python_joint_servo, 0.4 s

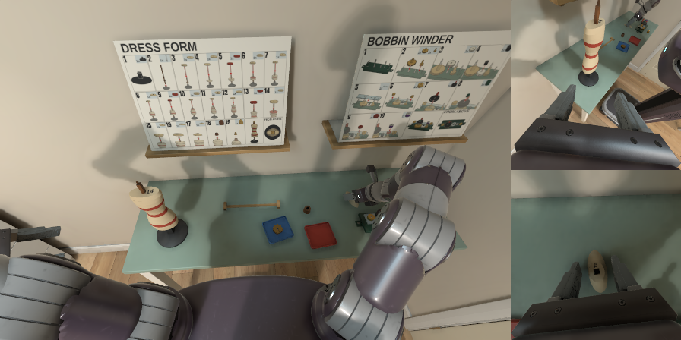R joints 40 51 27 78 -102 -24 -126, 496 -435 24, 48 12 -87, 23 -97 -1, 55. L joints 80 32 12 90 -148 -90 -151, 232 470 277, 42 -67 -61, -85 -53 0, 71. Torso joints 730. Base. Camera 18 -3 800, 63 -3 -77, -4 -100 0
right.servo_j([0.693, 0.889, 0.468, 1.369, -1.780, -0.418, -2.202])
right.gripper.move(0.055)
left.servo_j([1.393, 0.558, 0.214, 1.569, -2.579, -1.567, -2.637])
left.gripper.move(0.071)
torso.move(0.730)
base.move(0.000, 0.000, 0.000)

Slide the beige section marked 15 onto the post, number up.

right.servo_j([0.690, 0.914, 0.458, 1.352, -1.791, -0.421, -2.191])
